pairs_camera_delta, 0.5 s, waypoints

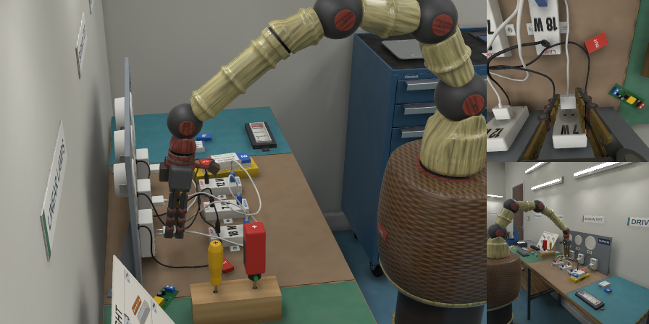R -170 155 1647, -13 89 43, 15 45 -88, 34. Base. Camera 982, 0 -89 -46

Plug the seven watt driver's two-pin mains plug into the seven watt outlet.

position x=-14 y=+1 z=-2 grip=-34 | base forward=+0 left=+0 turn_left=+0.0
